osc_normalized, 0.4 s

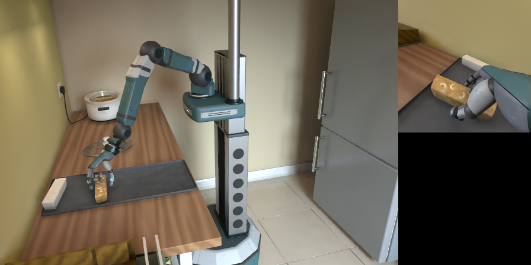R 581 394 36, -2 46 -89, 100 5 0, 38, tips 15 10 124, 15 84 125, 6 43 74. Base. Camera 437 1579 711, -20 -90 -38, -97 24 -4

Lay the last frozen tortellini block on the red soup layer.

[0.000, 0.000, 0.000, 0.000, 0.000, 0.000, 0.38, 0.002, 0.036, -0.001, 0.000, -0.039, 0.000, 0.000, 0.000, 0.000, 0.000, 0.000, 0.000]
